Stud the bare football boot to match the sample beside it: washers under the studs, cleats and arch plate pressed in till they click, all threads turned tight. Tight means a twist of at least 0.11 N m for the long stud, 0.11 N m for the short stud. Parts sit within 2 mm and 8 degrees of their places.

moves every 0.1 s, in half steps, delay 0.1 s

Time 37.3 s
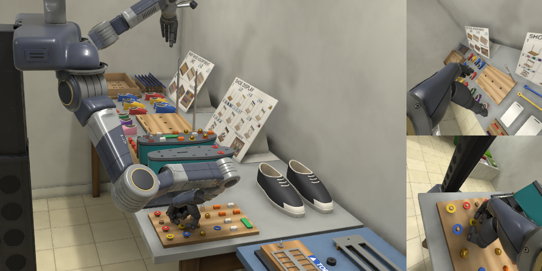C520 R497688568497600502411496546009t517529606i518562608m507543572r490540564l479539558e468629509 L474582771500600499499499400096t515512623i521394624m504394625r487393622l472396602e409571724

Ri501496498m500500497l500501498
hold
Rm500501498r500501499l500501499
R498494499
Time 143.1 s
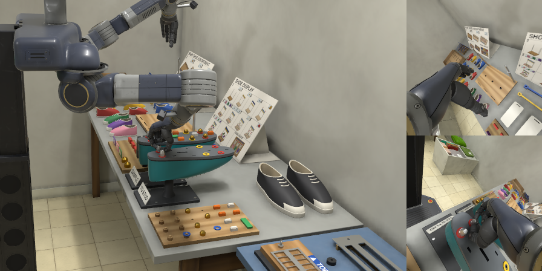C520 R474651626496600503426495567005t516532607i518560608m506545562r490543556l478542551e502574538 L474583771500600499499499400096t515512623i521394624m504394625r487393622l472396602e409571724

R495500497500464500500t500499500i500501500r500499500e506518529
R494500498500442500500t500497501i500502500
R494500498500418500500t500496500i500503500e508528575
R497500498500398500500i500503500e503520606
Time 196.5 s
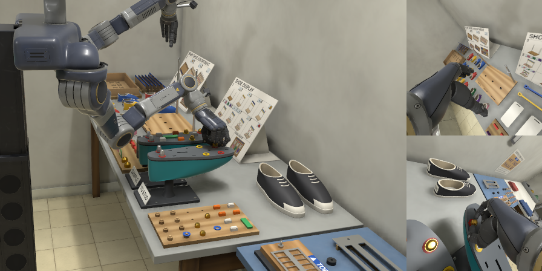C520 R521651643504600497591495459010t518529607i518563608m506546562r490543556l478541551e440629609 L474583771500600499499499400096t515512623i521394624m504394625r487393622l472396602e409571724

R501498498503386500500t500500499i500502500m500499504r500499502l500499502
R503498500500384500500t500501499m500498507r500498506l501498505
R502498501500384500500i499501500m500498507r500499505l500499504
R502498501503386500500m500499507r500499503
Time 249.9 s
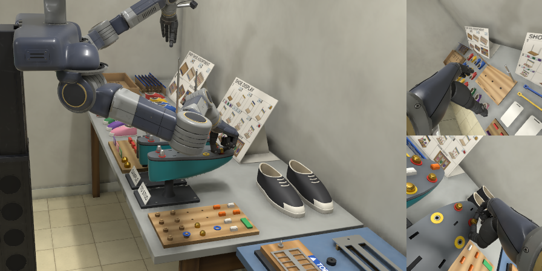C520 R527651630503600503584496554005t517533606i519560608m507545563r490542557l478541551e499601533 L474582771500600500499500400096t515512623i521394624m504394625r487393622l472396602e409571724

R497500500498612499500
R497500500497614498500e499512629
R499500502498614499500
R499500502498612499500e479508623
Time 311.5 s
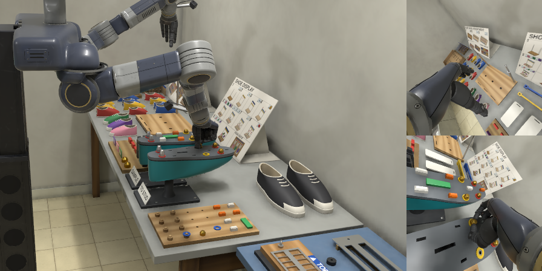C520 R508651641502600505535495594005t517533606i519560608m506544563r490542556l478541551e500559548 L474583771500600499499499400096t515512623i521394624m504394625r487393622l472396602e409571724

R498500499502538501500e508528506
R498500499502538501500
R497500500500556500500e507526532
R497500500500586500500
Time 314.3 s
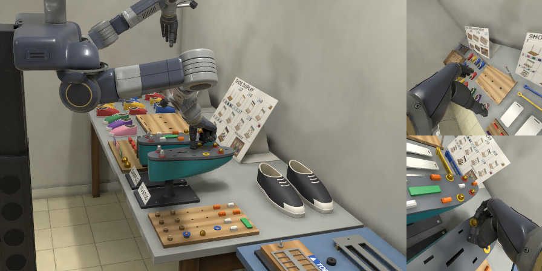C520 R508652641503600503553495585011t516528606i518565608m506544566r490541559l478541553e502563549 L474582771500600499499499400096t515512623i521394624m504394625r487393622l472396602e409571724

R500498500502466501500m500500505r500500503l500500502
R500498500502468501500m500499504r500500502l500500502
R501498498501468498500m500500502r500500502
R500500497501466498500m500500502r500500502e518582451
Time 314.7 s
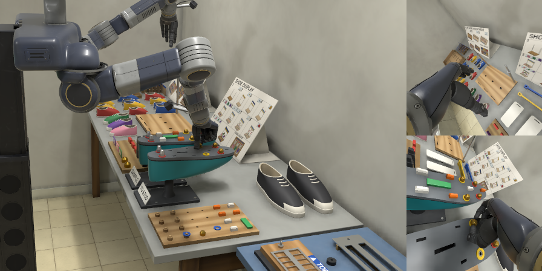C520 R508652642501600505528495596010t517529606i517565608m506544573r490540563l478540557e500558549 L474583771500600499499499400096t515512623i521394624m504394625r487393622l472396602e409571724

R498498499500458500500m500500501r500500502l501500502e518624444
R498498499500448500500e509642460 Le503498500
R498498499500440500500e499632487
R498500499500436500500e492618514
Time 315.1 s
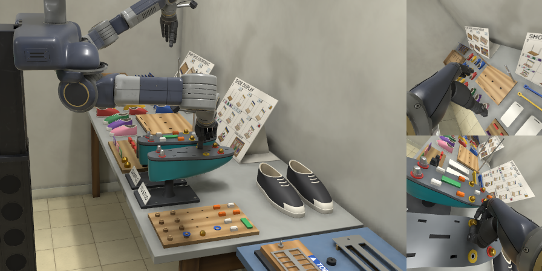C520 R508651642500600505497495600010t517529606i517565608m506543574r490540566l479539559e503580539 L474582771500600499498499400096t515512623i521394624m504394625r487393622l472396602e409571724

R497500500500422500500e491598550
R497502498498402499500
R494502498498390499500
R494498501500386500500
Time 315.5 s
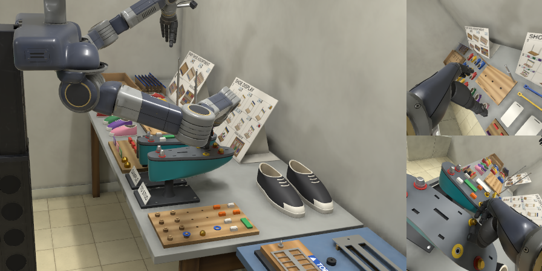C520 R508652642497600504442495582010t517529606i517565608m506543574r490540566l479539560e502600548 L474582771500600499499499400096t515512623i521394624m504394625r487393622l472396602e409571724

R496496499500400500500e488460634
R496494499501422498500
R498494496500452497500
hold
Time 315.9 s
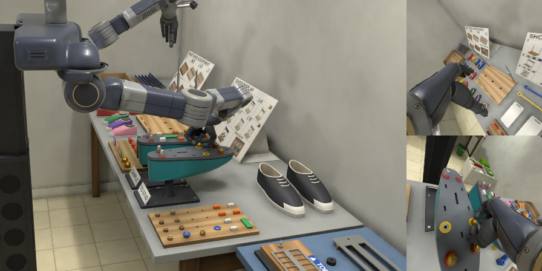C520 R507652643494600502403494523010t517529606i517565608m506543574r490540566l479539560e500595573 L474583771500600499499499400096t515512623i521394624m504394625r487393622l472396602e409571724

R501498496
hold
Rt500501500i500498500
Rt500505500i501495500
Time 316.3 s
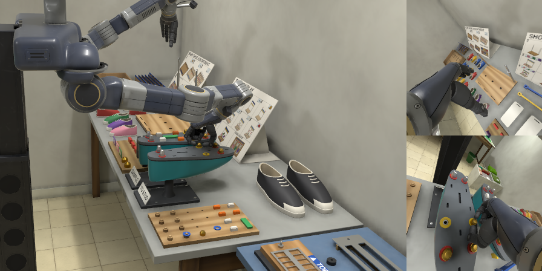C520 R507651642495600501401495515010t517529606i517565608m506543574r490540566l479539560e498594577 L474582771500600499499499400096t515512623i521394624m504394625r487393622l472396602e409571724

R497500498
R497500498500502500500i501495500
R498500496500506500500t500499499i500499499
R498500496501512498500t501506496i501492495m500500498r500500498l500500498
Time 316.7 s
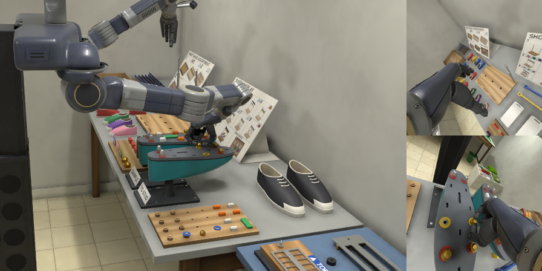C520 R507652642495600501401495515005t517532607i518561608m506543574r490540566l479539560e498594577 L474583771500600499499499400096t515512623i521394624m504394625r487393622l472396602e409571724

R498500496501516498500t502513493i503487492m500500497r500500497
R498498496500532500500t502517492i503484491m500500497l501500497
R499498494502552501500m500500497r500500497e517510436
R500498493502576501500t503518491i501483490m500500497r500500497l501501498
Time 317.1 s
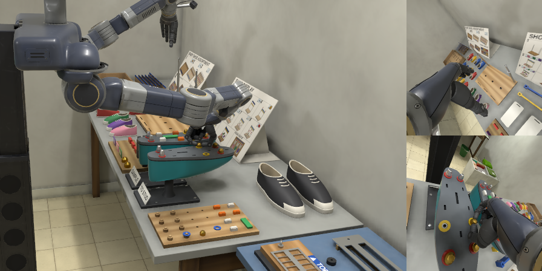C520 R508652643496600501405496530004t517533606i521560607m506543571r490540563l479539557e500596571 L474583771500600499499499400096t515512623i521394624m504394625r487393622l472396602e409571724

R499500494500598500500m500500497l500500498
R501500496500606500500m500500497r500500497l500500498e501508385
R501500496503602500500
R500498497503590500500t503518490m500500497r500501497l500501498e501454430
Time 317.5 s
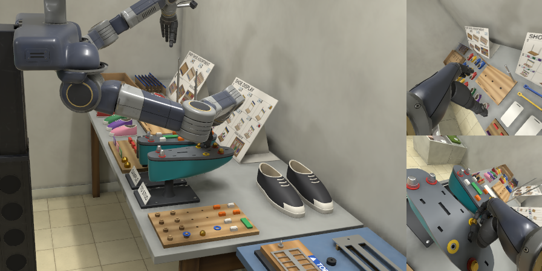C520 R508652642498600503443496582004t517533606i518560608m506543568r490540560l479540555e502598548 L474582771500600499499499400096t515512623i521394624m504394625r487393622l472396602e409571724

R497498498502570501500e506422465
R498500499502554501500e507400493
R498500499500548500500m500501498r500501498l500501498e503398510
R498500499501548498500
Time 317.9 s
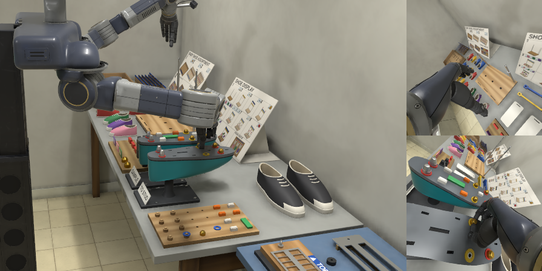C520 R508652642500600505495495600004t518533606i518560608m506544565r490541558l478541553e503583538 L474582771500600500499500400096t515512623i521394624m504394625r487393622l472396602e409571724

R498500499501544498500e491402543
R498500499500540500500m500501499r500501499
R497500498499538502500e490450537
R496500499502538501500
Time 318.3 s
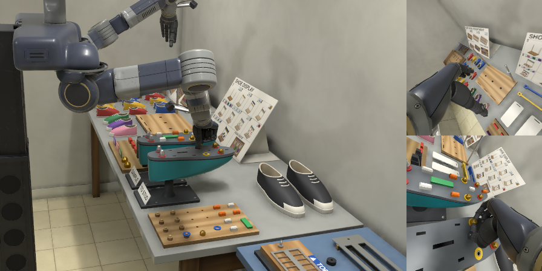C520 R508652641502600505527495596005t518533606i518560608m506545563r490542556l478541551e501562546 L474582771500600499499499400096t515512623i521394624m504394625r487393622l472396602e409571724

R497500500500538500500
R498500499500540500500e507526510
R498500499501544498500
R498500499501550498500
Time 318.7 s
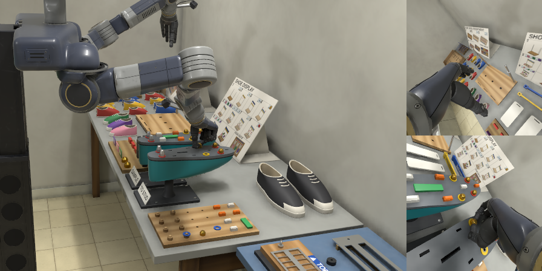C520 R508652641502600504553495584005t517533606i518560608m506545563r490543556l478541551e502563548 L474582771500600499498499400096t515512623i521394624m504394625r487393622l472396602e409571724

R498500499500554500500e506524533
R498500499500554500500
R498500499500554500500e500516552
R498500499500556500500
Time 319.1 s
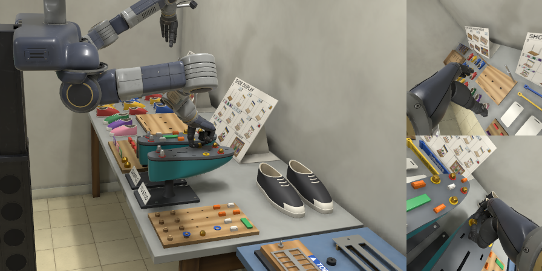C520 R508652641504600503581495559005t516533606i518560608m506545563r490543556l478541551e503568554 L474582771500600499499499400096t515512623i521394624m504394625r487393622l472396602e409571724

R498500499500556500500
R498500499498554499500e494516557
R500500497498554499500
R500500497500556500500
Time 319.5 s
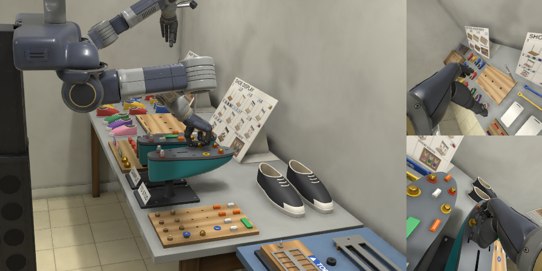C520 R508652641505600502597495523005t514533606i518560608m506545563r490543556l478541551e502571565 L474582771500600499499499400096t515512623i521394624m504394625r487393622l472396602e409571724

R500500497500556500500e488518551
R500500497499556502500
R500500497499556502500
R498500499498556499500t509518489
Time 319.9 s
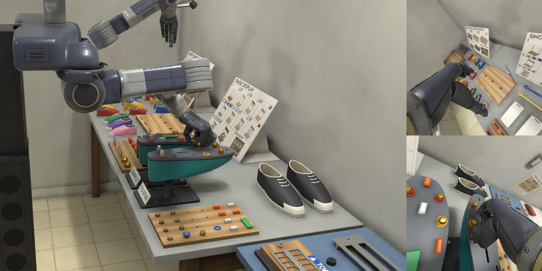C520 R508652641505600500598495483004t512533606i518560608m506545563r490543556l478541551e500574575 L474582771500600499499499400096t515512623i521394624m504394625r487393622l472396602e409571724

R498500499498554499500e483522544
R500500500499550502500
R500500500499534502500
hold
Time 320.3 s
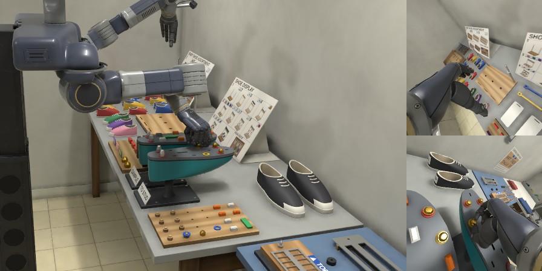C520 R507651640505600498585495448004t512533606i518559608m506545563r490543556l478541551e497579583 L474582771500600500499500400096t515512623i521394624m504394625r487393622l472396602e409571724

Rt511518489i503485491
hold
hold
hold
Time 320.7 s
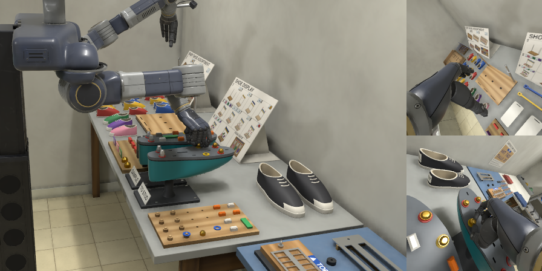C520 R507651640505600497582494443004t513534606i519559608m506545563r490543556l478541551e496580584 L474582771500600500498500400096t515512623i521394624m504394625r487393622l472396602e409571724

Re500524500 Le503500500
Rt510518490e501538498
R504500505502502501500t505509495i500492496
Rt500499500i500499500
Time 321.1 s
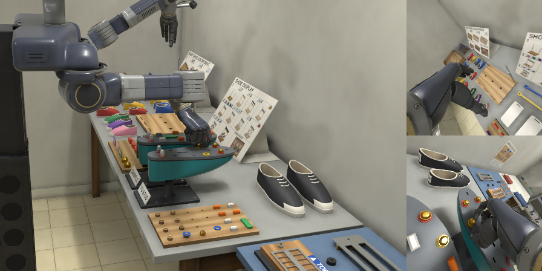C520 R507651640505600497582494443004t513534606i520559608m506545563r490543556l478541551e497584584 L474582771500600500499500400096t515512623i521394624m504394625r487393622l472396602e409571724

R503500502500502500500t500498500i500502500
Rt501497500i500503500
Rt501496500i500504500
R498500496t502494500i499506500m500499503r500499502l500499501
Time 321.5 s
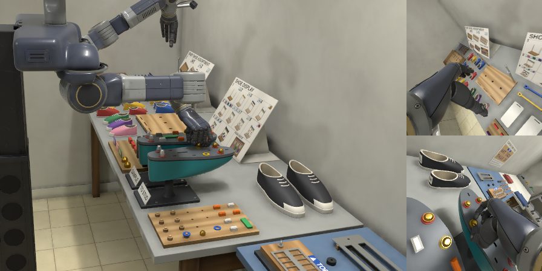C520 R508652641505600498581494442008t512531607i519562608m506545563r490543556l478541551e497584584 L474583771500600499499499400096t515512623i521394624m504394625r487393622l472396602e409571724

Rt504495500m500498507r500499504l500499503
Rt504498500m500498507r500497505l501497504
Ri499501500m500499507r500499506l501499505
Rm500500505
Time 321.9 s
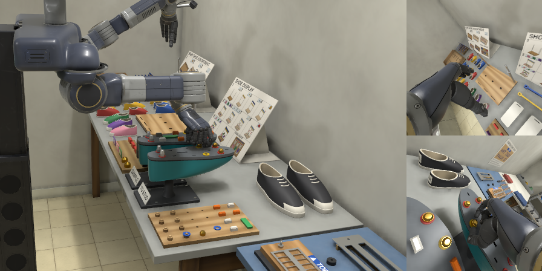C520 R507652641505600497581495442014t516526607i518567608m506543569r490540560l479539554e497584584 L474582771500600499499499400096t515512623i521394624m504394625r487393622l472396602e409571724

Rt501500500r500501503l500500503
Rr500500502
R498488496t501500500m500500501r500500502l500500502e500506500
R499470494e503504492
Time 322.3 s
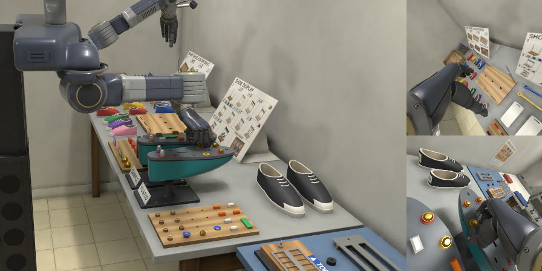C520 R507651641505600497581495442014t517526607i517567608m506543573r490540564l479539558e497584584 L474583771500600499499499400096t515512623i521394624m504394625r487393622l472396602e409571724

R500468490500486500500e508492481
R500478483500462500500e517478463
R500488476500438500500e525474434
R500494468500422500500e527474411
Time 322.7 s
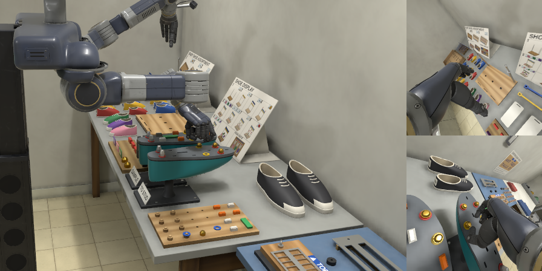C520 R508646639505600498591494459014t517526607i517567608m506543574r490541565l479539559e499583579 L474583771500600499499499400096t515512623i521394624m504394625r487393622l472396602e409571724

R501496464500412500500e523468391
R501498464500410500500e516470378
R500496466500410500500e505474373
R500498466500410500500e493476369
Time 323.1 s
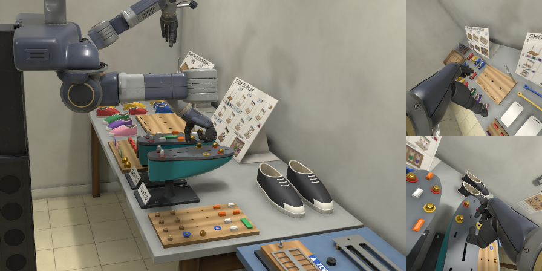C520 R508646632506600501597494523014t517526607i517567608m506543574r490541565l479539559e504576556 L474582771500600499499499400096t515512623i521394624m504394625r487393622l472396602e409571724

R501498464502410501500e480474370
R501498464502410501500e470466390
R502498470502424501500
R503498478502442501500
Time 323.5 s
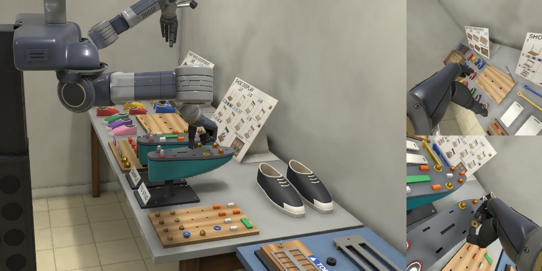C520 R508645625504600503562495578014t517526607i517567608m506543574r490541565l479539559e500569530 L474582771500600499499499400096t515512623i521394624m504394625r487393622l472396602e409571724

R502498484502454501500
R502498484502458501500
R504498483500460500500
R504498483501458498500e497558463
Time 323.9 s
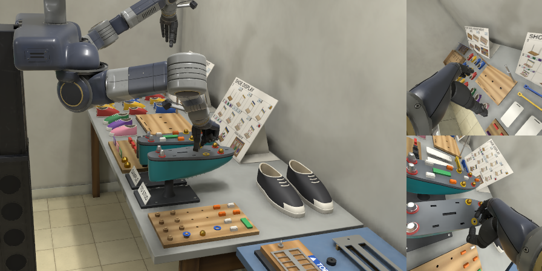C520 R509645621502600505532495595014t517526607i517567608m506543574r490541565l479539559e496562523 L474583771500600499499499400096t515512623i521394624m504394625r487393622l472396602e409571724

R500498483500454500500e499602457
R498498482500454500500e496612465
R499498477500446500500e494608484
R500500473500430500500e498594503
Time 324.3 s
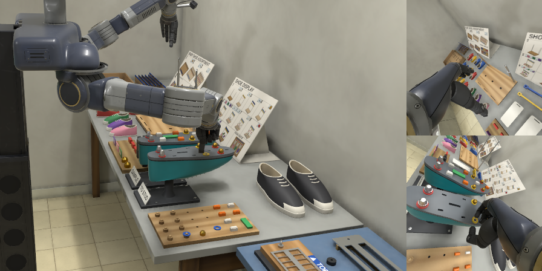C520 R509645618500600505499495600014t517526607i517567608m506543574r490541565l479539559e495579515 L474582771500600499499499400096t515512623i521394624m504394625r487393622l472396602e409571724

R499500470500416500500e509562529
R500500468500408500500e522532552
R502502470498408499500e528510564
R502504470498408499500e529498573
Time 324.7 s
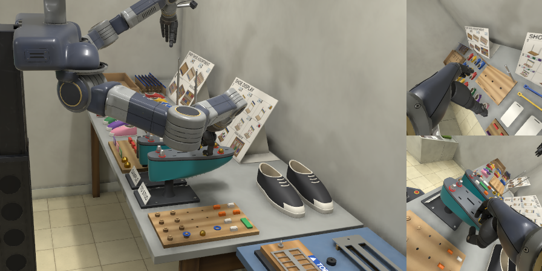C520 R510645611497600505441494580014t517526607i517567608m506543574r490541565l479539559e496593519 L474582771500600499499499400096t515512623i521394624m504394625r487393622l472396602e409571724

R502514460498422499500e523496558
R504532436498454499500e501506506
R506548413498484499500e482522463
R504558405e472526446
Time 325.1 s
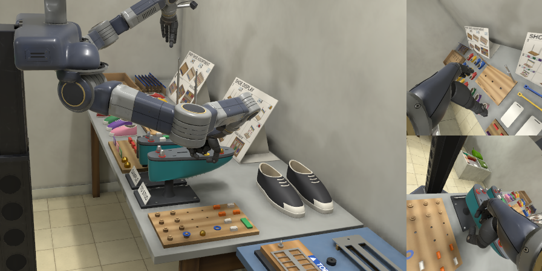C520 R510650601496600503411495546014t517526607i517567608m506543574r490541565l479539559e499594527 L474583771500600499499499400096t515512623i521394624m504394625r487393622l472396602e409571724

R505562407e472524450
R507564411e471524457
R507564411e471526462
R507564411e471524465
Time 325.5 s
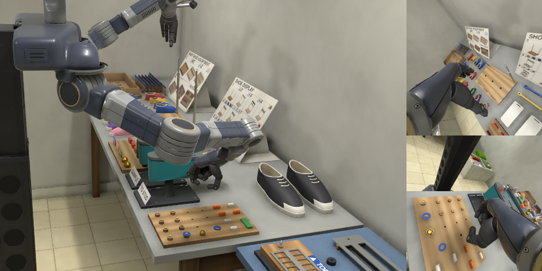C520 R512664581496600503411495546014t517526607i517567608m506543574r490541565l479539559e492600515 L474582771500600500499499400096t515512623i521394624m504394625r487393622l472396602e409571724

R504564415e475522473
R503566424e478524482
R503562441e485524494
R500552468e494522505
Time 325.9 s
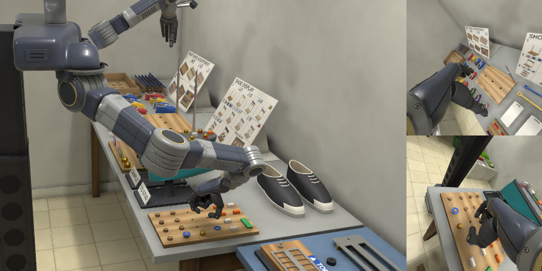C520 R513678564495600503411495546014t517526607i517567608m506543574r490541565l479539559e486605508 L474582771500600499499499400096t515512623i521394624m504394625r487393622l472396602e409571724

R500536490
hold
hold
R498498499
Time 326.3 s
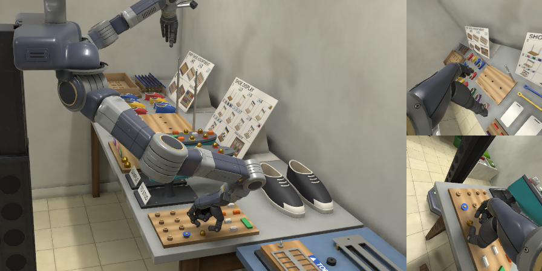C520 R514685561495600503411495546014t517526607i517567608m506543574r490541565l479539559e484608509 L474583771500600499499499400096t515512623i521394624m504394625r487393622l472396602e409571724

hold
hold
hold
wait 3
R494508501
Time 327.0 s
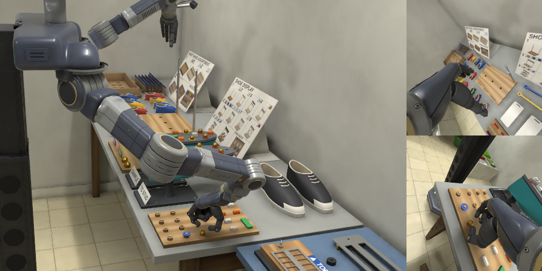C520 R514685561496600503411495546014t517526607i517567608m506543574r490541565l479539559e484608509 L474582771500600499499499400096t515512623i521394624m504394625r487393622l472396602e409571724

R492516504
R493520503
R496518499
R496516499
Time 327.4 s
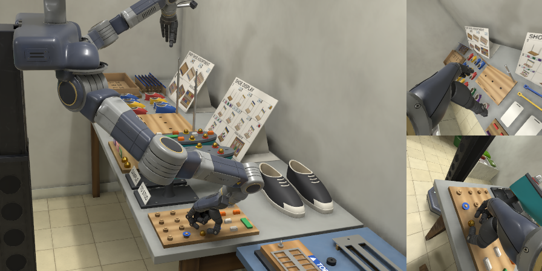C520 R513688562496600503411495546014t517526607i517567608m506543574r490541565l479539559e484610510 L474582771500600499499499400096t515512623i521394624m504394625r487393622l472396602e409571724

R497512500
R498506499
hold
R498500499
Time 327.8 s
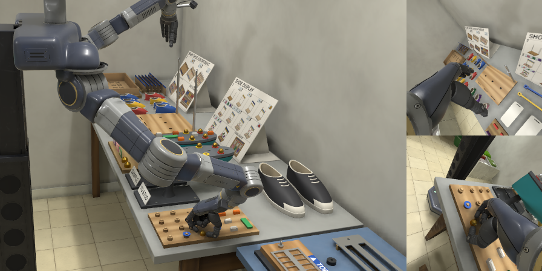C520 R512690562496600503411495546014t517526607i517567608m506543574r490541565l479539559e484612510 L474582771500600499499499400096t515512623i521394624m504394625r487393622l472396602e409571724

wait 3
Rt500505500i500495500
hold
Ri501495500
Rt500502500i501495500
Ri501495500
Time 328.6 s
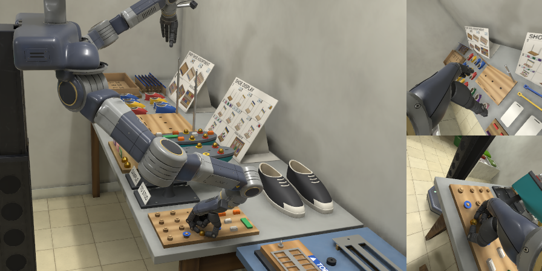C520 R512690562496600503411495546007t517531607i518563608m506543574r490541565l479539559e484612510 L474582771500600499499499400096t515512623i521394624m504394625r487393622l472396602e409571724

Rt500497500i500499500
Rt500501498i500497497m500500499
Rt501506497i501494496m500500497r500500497l500500497
Rt501509496i501492496l501500497
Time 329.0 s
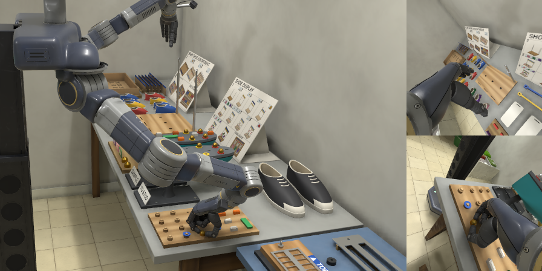C520 R512690562496600503411495546007t517529606i518560608m506543574r490541565l479539559e484612510 L474582771500600499499499400096t515512623i521394624m504394625r487393622l472396602e409571724

Ri501493497m500500497
Rt501509496i502491496m500500497r500500497l501501498
Rm500500497l500500498
Rm500500497r499500497l500500498
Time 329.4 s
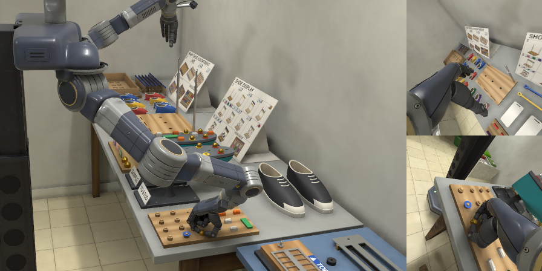C520 R512690562496600503411495546004t518532606i518560608m506543570r491541562l479540556e484612510 L474582771500600499499499400096t515512623i521394624m504394625r487393622l472396602e409571724

Rm500500497r499500497l500500498
hold
R498492499i501490495m500500497r500501497l500501498
R498480499
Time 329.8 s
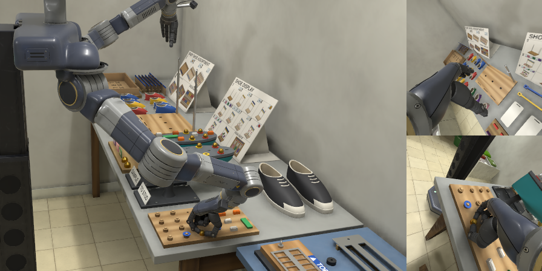C520 R513690562496600503411495546004t518533606i519560608m506543566r490540559l479540553e484612510 L474582771500600499499499400096t515512623i521394624m504394625r487393622l472396602e409571724

R498470506
R499464519500502500500m500501498r500501499l500501499e512482501
R499454539500506500500e515478506
R500442559500510500500e518482513
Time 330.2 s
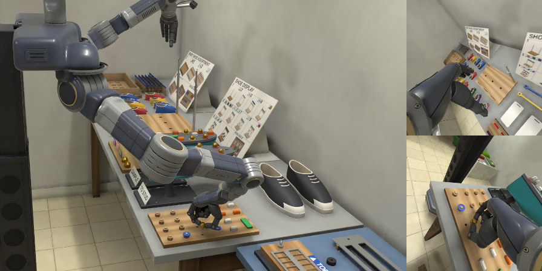C520 R513684565496600502412495547005t518532606i518560608m506544563r490542557l478541552e485609509 L474582771500600500499500400096t515512623i521394624m504394625r487393622l472396602e409571724

R499432573500514500500t500508496m500501500r500501499e520480517
R497426579500514500500e524478522
R497424579500514500500e527474527
R499426580500514500500e526472529
